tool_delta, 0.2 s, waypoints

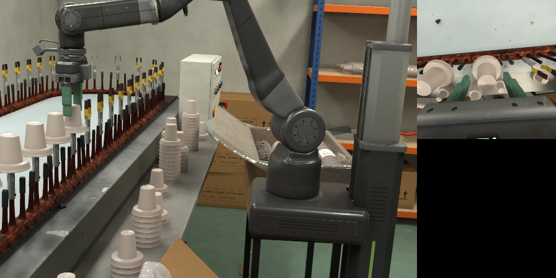R -331 258 1413, 0 100 0, 10 0 99, 66. Base. Camera 454, 1 22 97, 100 -5 0

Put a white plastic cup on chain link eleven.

R499500491
